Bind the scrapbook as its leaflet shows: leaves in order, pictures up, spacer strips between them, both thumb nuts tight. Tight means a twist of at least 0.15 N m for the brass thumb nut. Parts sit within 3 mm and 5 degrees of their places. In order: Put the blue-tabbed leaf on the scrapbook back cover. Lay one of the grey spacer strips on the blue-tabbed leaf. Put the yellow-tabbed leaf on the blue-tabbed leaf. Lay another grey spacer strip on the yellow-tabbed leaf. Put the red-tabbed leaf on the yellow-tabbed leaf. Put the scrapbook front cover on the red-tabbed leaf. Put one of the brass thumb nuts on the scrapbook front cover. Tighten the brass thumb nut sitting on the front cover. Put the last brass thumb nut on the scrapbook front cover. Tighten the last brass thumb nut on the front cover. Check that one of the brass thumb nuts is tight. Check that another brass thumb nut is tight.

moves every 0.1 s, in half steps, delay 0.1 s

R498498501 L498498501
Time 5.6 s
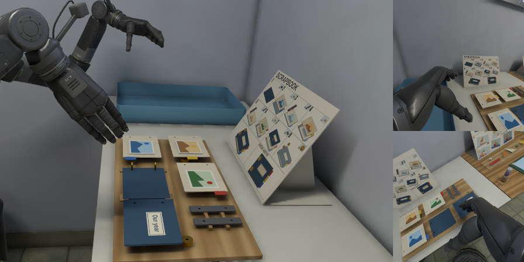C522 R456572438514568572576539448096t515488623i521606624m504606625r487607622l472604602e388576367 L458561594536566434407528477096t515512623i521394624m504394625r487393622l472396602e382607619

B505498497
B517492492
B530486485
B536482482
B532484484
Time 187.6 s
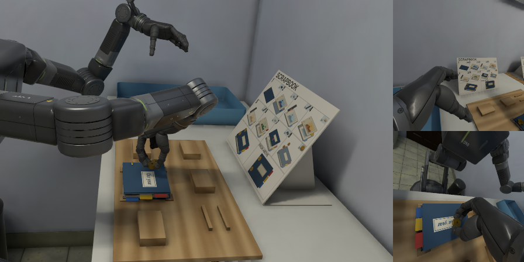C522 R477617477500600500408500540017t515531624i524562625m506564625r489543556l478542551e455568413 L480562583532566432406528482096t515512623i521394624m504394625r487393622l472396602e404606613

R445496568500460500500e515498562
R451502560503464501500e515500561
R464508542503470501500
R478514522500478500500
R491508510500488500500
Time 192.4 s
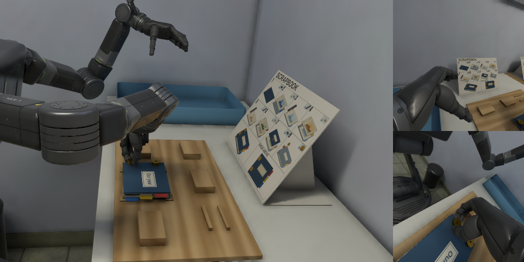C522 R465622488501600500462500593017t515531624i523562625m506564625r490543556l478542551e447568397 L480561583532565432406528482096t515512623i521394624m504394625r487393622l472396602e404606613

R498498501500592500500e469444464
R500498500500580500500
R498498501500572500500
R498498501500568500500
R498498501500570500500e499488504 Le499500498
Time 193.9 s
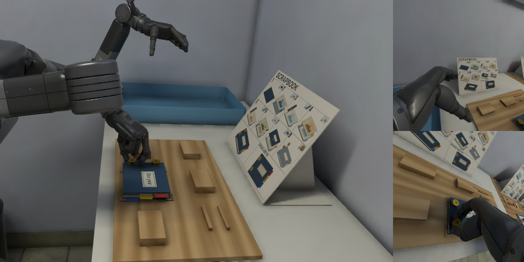C522 R466622489500600500589500453017t514531624i523562625m505563625r490543556l478542551e455552427 L480562583532565432406528482096t515512623i521394624m504394625r487393622l472396602e404606612

R499498498498620501500e485440603
R501498496500620500500e491474577
R499498498500604500500e496494550
R497500497501580502500t500510497i500496499e481466549
R497500499501536502500t500505499i500498500m500497499e466438548
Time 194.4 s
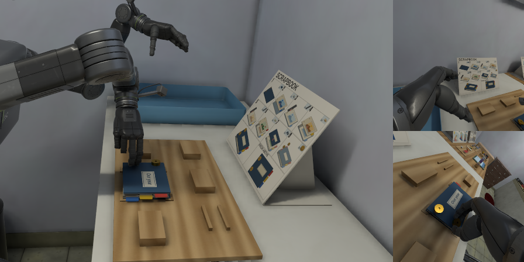C522 R466622489499600499515499401017t515531624i523562625m506563625r490543556l478542551e453542445 L480562583532566432406528482096t515512623i521394624m504394625r487393622l472396602e404606613

R497498499500484500500t500499500i499500500m500501500
R497498499502436499500i500501500
R497500499503404501500t500498500i500501500m500501500
R497498499500388500500t499498500i500502500m500502500e510510433
R497498499500382500500t499497500i500503500m500504500e516528414
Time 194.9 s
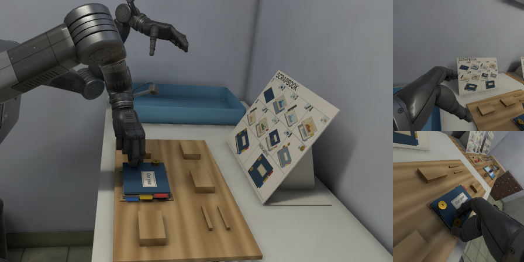C522 R466622489499600499564500423022t515529624i523565625m505566625r490543556l478542551e449536441 L480562583532565432406528482096t515512623i521394624m504394625r487393622l472396602e404606612

R497498499502382499500t500495500i500505500m500506500r500499502l500499501
R497496499502382499500m500504500r500498506l501498505e490506400
R497496497501384497500i500503500m501502500r500499504l500498504
R497498497501384497500r500497504l501498506e474514384
R497498497502388499500r500498504
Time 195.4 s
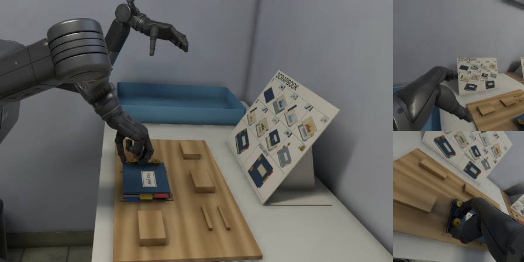C522 R465622489500600499598500518032t515524624i523570625m506571625r490541561l478540555e447540414 L480562583532565432406528482096t515512623i521394624m504394625r487393622l472396602e404606612

R499498496502396499500l501499504e466518404
R498498494502406499500
R501498496502422499500r500500502
R501498497500436500500
R501496497500442500500r500501501
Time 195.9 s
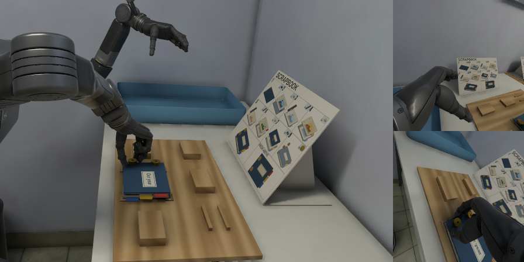C522 R465623489500600499557501582032t515524624i523570625m506571625r490539565l479539559e440542398 L480562583532565432406528482096t515512623i521394624m504394625r487393622l472396602e404606612

R501496497502444499500r500501501e498520482
R501498497502442499500e509558471
R499500498500440500500e519584476
R499498496500438500500e520588485
R499498496500432500500e525594498
